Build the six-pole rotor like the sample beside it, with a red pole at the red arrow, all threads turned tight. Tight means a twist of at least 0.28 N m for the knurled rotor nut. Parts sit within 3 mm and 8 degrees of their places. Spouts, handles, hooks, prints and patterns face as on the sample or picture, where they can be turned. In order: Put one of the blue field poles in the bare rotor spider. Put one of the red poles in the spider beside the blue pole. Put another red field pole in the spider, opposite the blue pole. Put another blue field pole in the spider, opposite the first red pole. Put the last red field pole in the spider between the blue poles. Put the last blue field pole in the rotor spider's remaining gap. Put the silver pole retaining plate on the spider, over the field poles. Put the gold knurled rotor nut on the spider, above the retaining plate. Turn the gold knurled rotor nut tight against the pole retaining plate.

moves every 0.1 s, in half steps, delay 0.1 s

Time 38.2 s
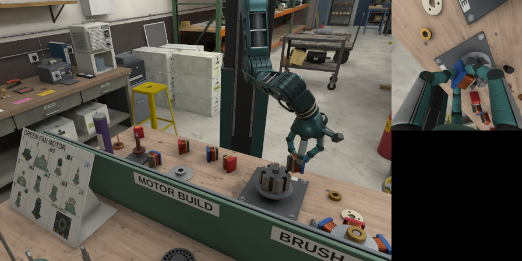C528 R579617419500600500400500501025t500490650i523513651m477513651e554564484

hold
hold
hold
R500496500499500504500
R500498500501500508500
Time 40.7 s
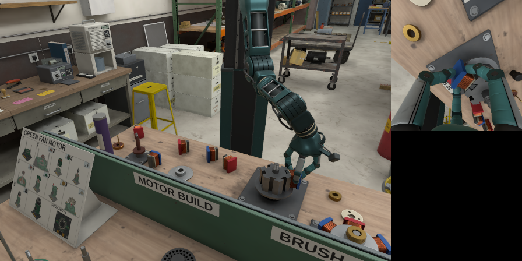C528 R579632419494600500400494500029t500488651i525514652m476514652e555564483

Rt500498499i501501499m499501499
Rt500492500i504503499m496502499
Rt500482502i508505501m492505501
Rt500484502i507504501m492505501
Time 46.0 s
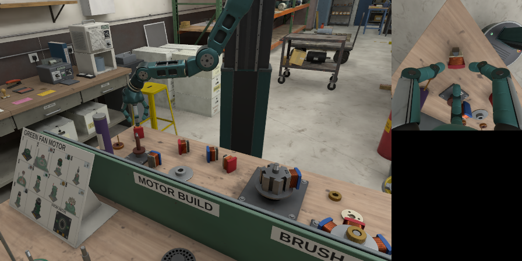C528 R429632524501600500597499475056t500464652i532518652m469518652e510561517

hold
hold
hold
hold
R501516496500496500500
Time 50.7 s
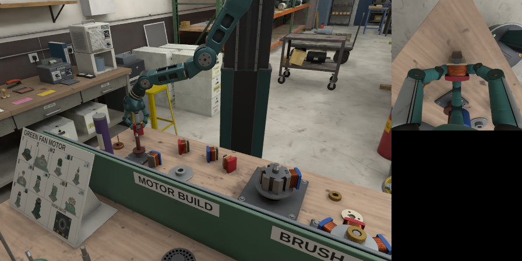C528 R429638523500600500598500480025t500474651i524514651m493504651e508560517

R522390473i462479473
R527388464502496500500i462480473m535480465
R531406442502496500500
R532426420i462480473
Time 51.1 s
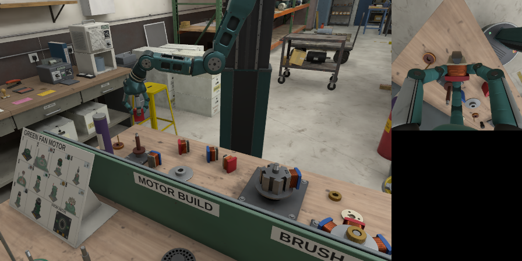C528 R434616516500600500598500482025t500474651i524514651m493504651e517564515

R535454400500498498500i462480473
R534474390500496500500i462480473
R536486386500496500500i462480473
R540488389i462480473
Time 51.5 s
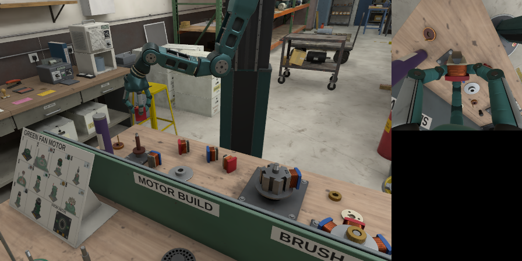C528 R441608494499600500599501484025t500474651i524514651m493504651e521565509

R548488392500498500500i462480473
R553488395500496500500i462480473
R561492402i462480473
R566492404498496500500i462480473m535480466
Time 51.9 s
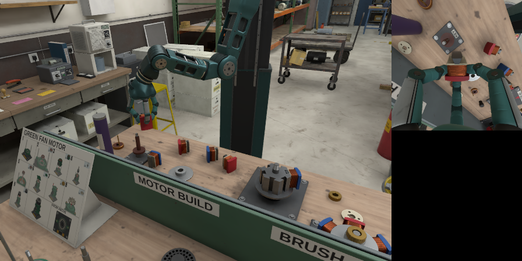C528 R452606470500600501599500486025t500474651i524514651m493504651e524565501

R574492408i462480473
R576492410500498500500i462480473
R579494412500498500500i462480473
R581496415500496498500i462480473
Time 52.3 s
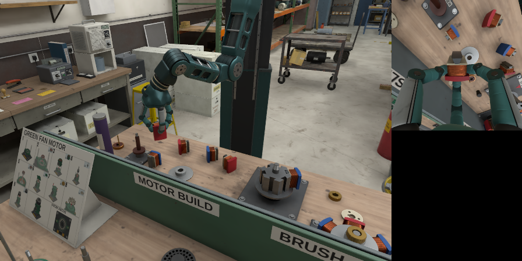C528 R468606450499600500599501488025t500474651i524514651m493504651e529565495

R584496419500496498500i462481473
R588494422i462481473
R591494426500498500500i462481473
R593496430500496500500i461481473
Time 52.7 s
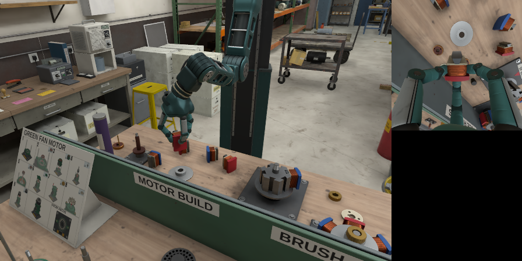C528 R487606432500600500599500490025t500474651i524514651m493504651e534564488

R596494435i461481473
R600494439500496498500i461481473
R605494446i461481473
R607492455500498500500i461481473
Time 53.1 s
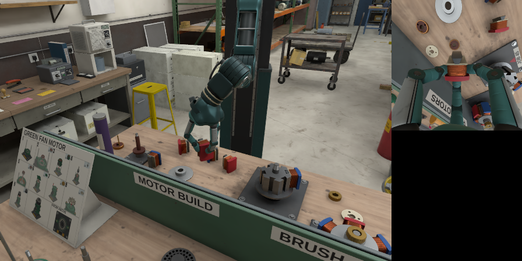C528 R508606418500600500600500493025t500474651i524514651m493504651e540562480

R610492465500496500500i461481473
R613492472i461481473
R614492480500498498500i461481473
R615490486500498500500i461481473
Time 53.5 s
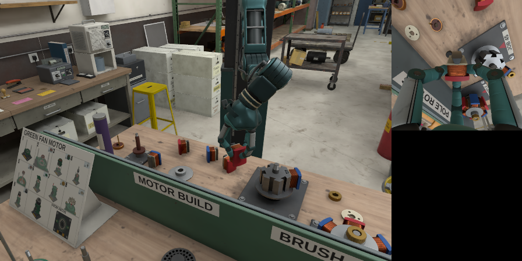C528 R533605410500600500600500494025t500474651i524514651m493504651e549560475

R617494488500496500500i461481473
R613500486i461481472
R602520482500496498500i461481472
R582542479i461482473
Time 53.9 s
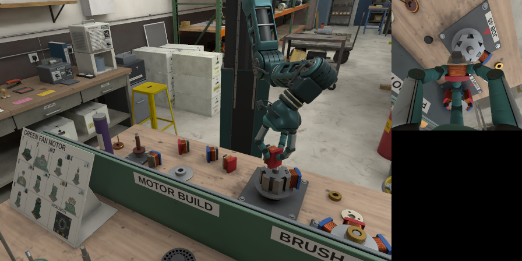C528 R558606407499600500600501497025t500474651i524514651m493504651e560557471

R553550481i461482473
R530544486i461482473
R511524493500498498500i461482472m535481466
Ri461482472m535481466
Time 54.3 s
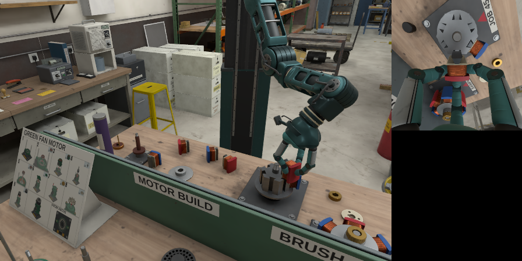C528 R569617403500600500600500498025t500474651i524514651m493504651e566553466

R498494502500500500500i461482472m535481466
Ri461482473
Ri461482472m535481466
Ri461482472m535481466
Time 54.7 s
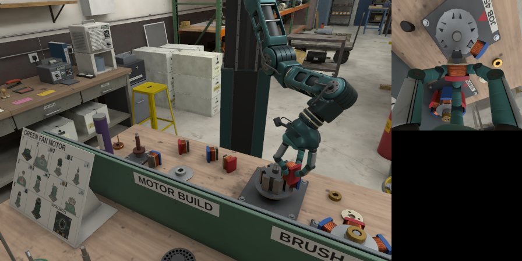C528 R569617403500600500600500498025t500474651i524514651m493504651e566553465

Ri461482472m535481466
Ri461482472m535481466
Ri461482472m535481466
Ri461482472m535481466
Ri461482472m536481466
R502496500504500503500i461482472m536481466
R502498498506500503500i461482472m536481466
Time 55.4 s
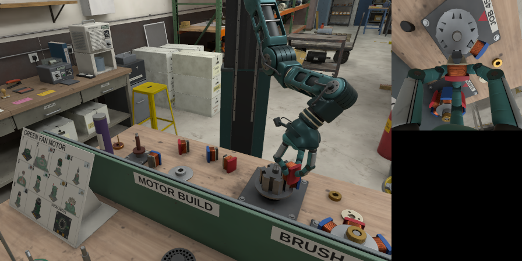C528 R569617403500600500600500498025t500474651i524514651m493504651e566553466

R503500496506500503500i461482472m536481466
R502502498506500503500i461482472m536481466
R502502500i461482472m536481466
R500504500i460482472m536481466
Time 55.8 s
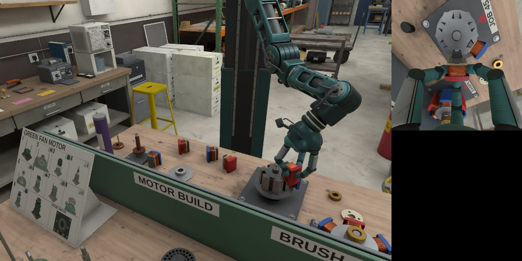C528 R569618402498600504600502498025t500474651i524514651m493504651e568550462

R500506500i460482472m536481466
R500508502i460482472m536481465
R500514502t499529484i460482472m536480465
R500520500i460482472m536480465
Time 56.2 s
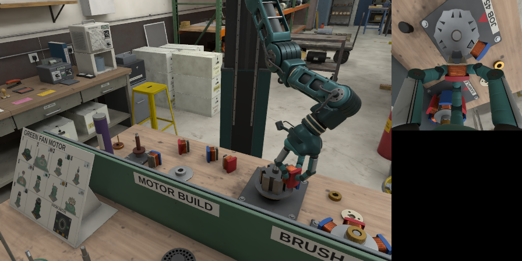C528 R569620402498600504600502498025t500474651i524514651m493504651e568549461

R500522500i460483472m536481465
R500522500i460483472m536480465
R500522500i460483472m536480465
R500522502i460483472m536480465
